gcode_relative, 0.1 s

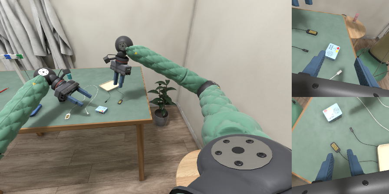R 695 -378 115, 6 27 -96, 98 16 10, 31. L 721 -195 83, -68 -50 -53, -61 79 4, 66. Camera 128 -65 457, 61 -56 -56, -68 -73 0

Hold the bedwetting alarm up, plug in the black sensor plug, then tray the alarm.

T1 G91 G1 X2.8 Y3.1 Z-2.1 A-0.3 B0.1 C1.0 S30.5
T2 G91 G1 X-0.7 Y-9.1 Z-6.8 A-0.5 B-0.5 C-2.5 S66.2
